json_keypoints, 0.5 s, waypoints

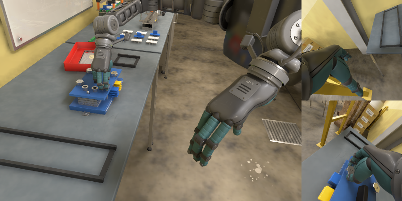R 516 -289 84, -1 0 -100, 63 78 -1, 21, tips 14 28 124, 24 65 125, 6 64 125, -10 42 57. L 496 234 229, 0 0 -100, -100 0 0, 96, tips 15 12 123, 21 -106 124, 4 -106 125, -12 -107 122. Base. Camera 792 433 533, -46 -69 -56, -85 53 5
{"right": {"points": [517.3, -288.8, 203.8, 503.1, -304.7, 83.9, 528.8, -272.7, 83.6], "thumb": [14.3, 28.1, 124.4], "index": [24.1, 64.8, 125.3], "middle": [6.3, 63.5, 125.0], "ring": [-10.1, 41.6, 57.4]}, "left": {"points": [496.2, 234.6, 348.7, 438.1, 234.5, 228.8, 554.1, 234.5, 228.7], "thumb": [15.1, 12.0, 123.1], "index": [21.1, -105.7, 124.2], "middle": [4.0, -106.2, 125.3], "ring": [-12.5, -106.9, 121.5]}, "base": [0.0, 0.0, 0.000]}

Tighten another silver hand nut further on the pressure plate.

{"right": {"points": [517.8, -289.2, 202.0, 502.4, -289.4, 82.3, 528.7, -285.7, 81.8], "thumb": [18.6, 55.6, 114.4], "index": [21.9, 51.7, 121.3], "middle": [5.8, 51.0, 119.9], "ring": [-10.1, 43.4, 55.8]}, "left": {"points": [496.2, 234.9, 349.1, 438.2, 234.8, 229.1, 554.2, 234.8, 229.0]}, "base": [0.1, -0.1, 0.001]}
